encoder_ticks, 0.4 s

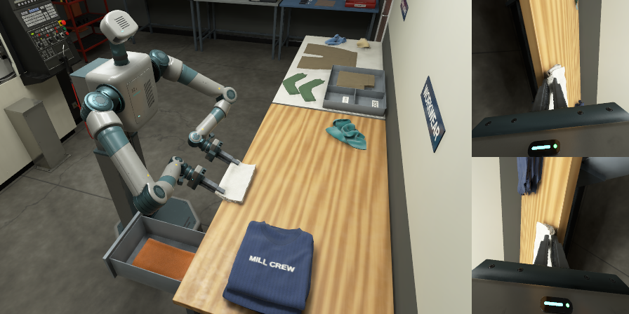R joints 55 30 -115 122 -21 -98 20, 542 -112 845, 90 0 -44, -44 0 -90, 9. L joints 53 30 -114 122 -21 -98 19, 541 111 845, 90 0 -44, 44 0 90, 11. Torso joints 788. Base. Camera 975 -1094 1941, -26 73 -63, 95 32 -2
2670,2385,738,3437,1809,935,2276,9,2656,2386,755,3436,1805,933,2265,11,788,0,0,2048

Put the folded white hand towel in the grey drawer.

2736,2410,807,3504,1986,955,2223,7,2726,2407,817,3503,1984,948,2218,5,788,0,0,2048
